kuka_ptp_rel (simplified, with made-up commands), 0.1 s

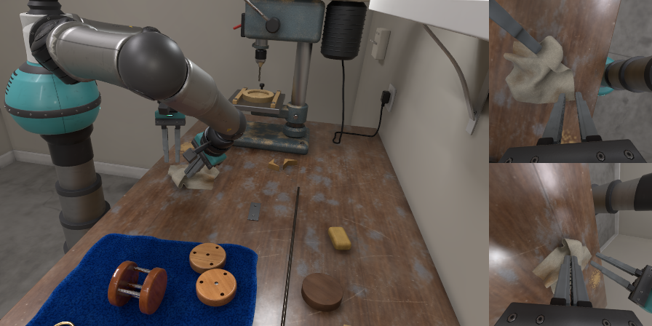R joints -53 101 19 117 129 -51 -9, 248 -214 41, -16 61 -77, -21 75 63, 2. L joints 84 10 -104 114 -99 67 -13, 245 -96 31, -10 -18 -98, -89 46 1, 20. Torso joints 310. Camera -61 -915 466, 50 73 -46, 84 -55 4

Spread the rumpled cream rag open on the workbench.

R: PTP_REL {A1 1.58, A2 -0.96, A3 -0.11, A4 -0.12, A5 -0.46, A6 -1.73, A7 0.63}
R: GRIP(0.2)
L: PTP_REL {A1 -0.01, A2 0.05, A3 0.00, A4 -0.03, A5 0.03, A6 -0.02, A7 -0.09}
